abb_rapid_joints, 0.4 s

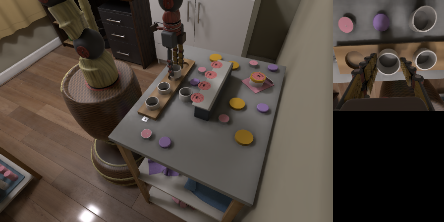R joints 6 -18 32 116 0 49 17, 401 -39 71, 1 -1 -100, -38 -92 0, 52. Torso joints 32. Base. Camera 476 -729 601, -12 64 -76, 99 10 -7
MoveAbsJ [6.0,-17.9,31.9,116.0,-0.3,49.4,16.5], vmax, fine, tool0;
g_MoveTo 52.2;
Set_torso [32.3];
Set_base [0.0,0.0,0.0];

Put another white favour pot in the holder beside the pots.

MoveAbsJ [5.9,-18.1,32.7,117.1,-0.2,48.0,16.6], vmax, fine, tool0;
g_MoveTo 48.5;
Set_base [0.2,0.1,0.0];
